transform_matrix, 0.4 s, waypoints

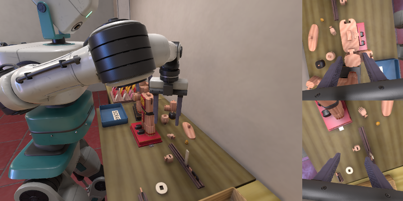R 448 -109 197, 0 0 -100, 96 -27 0, 69. L 381 149 240, 5 -19 -98, -97 -24 -1, 57. Base. Camera 325 -625 518, 11 91 -41, 99 -11 1
right matrix: 0.267 0.964 -0.001 0.448 0.964 -0.267 -0.004 -0.109 -0.004 0.000 -1.000 0.197; gripper: 0.069
left matrix: 0.232 -0.971 0.053 0.381 -0.953 -0.237 -0.190 0.149 0.197 -0.006 -0.980 0.240; gripper: 0.057
base: 0.000 0.000 0.000

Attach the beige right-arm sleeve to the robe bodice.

left matrix: 0.234 -0.971 0.039 0.375 -0.960 -0.238 -0.145 0.141 0.150 -0.004 -0.989 0.270
